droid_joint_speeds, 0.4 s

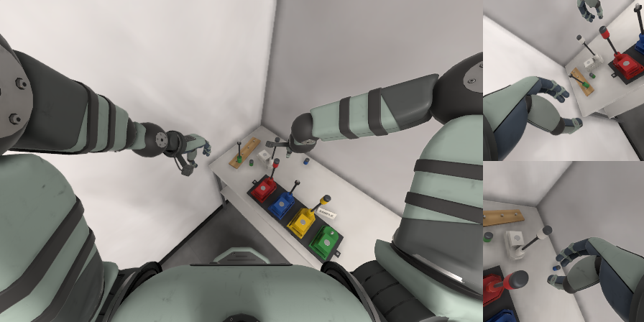R joints 133 18 36 118 53 14 19, 504 -186 1055, 0 -1 -100, 94 -35 0, 26, tips 12 20 104, 20 59 106, 5 59 105, -8 34 56. L joints 165 -16 -12 136 -37 4 -23, 419 131 1132, 0 1 -100, -86 51 1, 41, tips 13 -12 104, 20 -66 105, 6 -66 105, -9 -34 55. Torso joints 835. Base. Head 0 56. Camera 124 0 1556, 56 0 -83, 0 -100 0

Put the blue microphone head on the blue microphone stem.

[-0.40, 0.42, -0.41, -0.52, -0.77, 0.20, -1.10, 0.54, 0.000, -0.003, 0.000, 0.000, 0.003, 0.000, 0.000, 0.004, 0.000, 0.000, 0.000, 0.000, 0.01, 0.00, 0.00, 0.02, 0.00, 0.00, -0.01, 0.49, 0.000, 0.000, 0.000, 0.000, 0.000, 0.000, 0.000, 0.000, 0.000, 0.000, 0.000, 0.000, 0.000, 0.000, 0.000, 0.000, 0.00, 0.00]
